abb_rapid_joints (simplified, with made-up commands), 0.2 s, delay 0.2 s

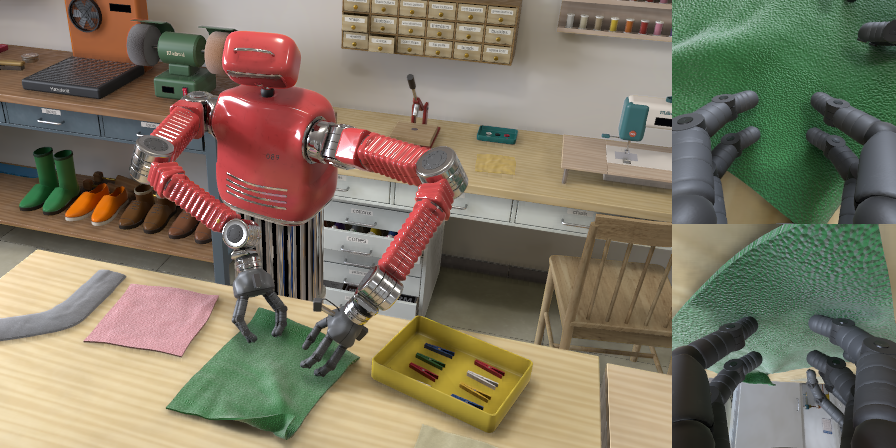R joints 97 -15 -109 73 66 -42 -38, 517 305 28, 39 50 -77, -79 61 0, 43, tips 18 -30 147, 18 29 147, -18 29 146, -18 -29 147. L joints -51 110 29 85 146 -49 10, 531 445 28, 28 -52 -81, -88 -47 0, 44, tips 18 30 147, 18 -30 147, -18 -30 146, -18 30 146. Torso joints 398. Camera 1613 1100 1074, -76 -43 -49, -50 87 2
T_ROB_R: MoveAbsJ [96.5,-14.9,-108.7,72.9,66.3,-42.5,-38.3], v10, fine, tool0;
T_ROB_R: g_MoveTo 43.1;
T_ROB_R: Set_thumb [18.1,-29.8,146.9];
T_ROB_R: Set_index [18.4,29.4,146.6];
T_ROB_R: Set_middle [-18.4,29.4,146.5];
T_ROB_R: Set_ring [-18.4,-29.4,146.9];
T_ROB_L: MoveAbsJ [-51.5,110.4,29.0,85.2,145.9,-48.8,10.2], v10, fine, tool0;
T_ROB_L: g_MoveTo 44.4;
T_ROB_L: Set_thumb [18.5,30.3,146.9];
T_ROB_L: Set_index [18.4,-30.2,146.5];
T_ROB_L: Set_middle [-18.4,-30.3,146.1];
T_ROB_L: Set_ring [-18.4,29.9,146.3];
Set_torso [397.9];

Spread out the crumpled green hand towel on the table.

T_ROB_R: MoveAbsJ [96.7,-14.7,-108.8,73.6,66.1,-42.8,-37.7], v20, fine, tool0;
T_ROB_R: g_MoveTo 43.6;
T_ROB_R: Set_thumb [18.3,-29.3,146.9];
T_ROB_R: Set_index [18.4,29.9,146.8];
T_ROB_R: Set_middle [-18.4,29.3,146.5];
T_ROB_R: Set_ring [-18.4,-29.5,146.8];
T_ROB_L: MoveAbsJ [-50.6,109.8,28.2,86.4,145.0,-48.0,11.3], v30, fine, tool0;
T_ROB_L: g_MoveTo 44.3;
T_ROB_L: Set_thumb [18.5,29.9,146.8];
T_ROB_L: Set_index [18.4,-30.0,146.5];
T_ROB_L: Set_middle [-18.4,-30.3,147.1];
T_ROB_L: Set_ring [-18.4,31.0,147.3];
